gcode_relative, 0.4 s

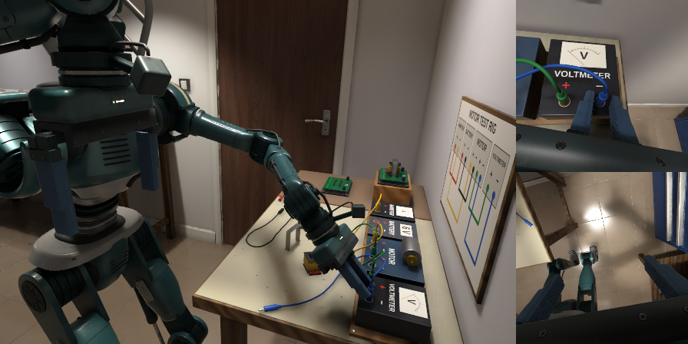R 374 -314 357, 0 0 -100, 0 -100 0, 110. L 653 9 80, 69 -15 -71, -21 -98 0, 22. Base. Camera 639 -561 500, -34 88 -32, 93 36 1

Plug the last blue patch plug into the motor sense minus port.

T2 G91 G1 X-21.5 Y4.0 Z23.3 A0.1 B0.7 C0.5 S22.0
